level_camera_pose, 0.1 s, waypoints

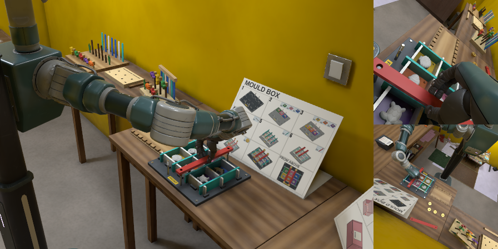R 81 749 1076, -4 100 2, -64 -4 77, 17, tips 15 29 125, 23 62 125, 6 61 125, -10 43 56, -22 42 51. Base. Camera 833, 1 50 87, 100 -2 0
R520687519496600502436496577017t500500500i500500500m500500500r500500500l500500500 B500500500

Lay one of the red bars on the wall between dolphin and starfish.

R520690519496600502436496577003t500516496i499494498m500491496l501499501
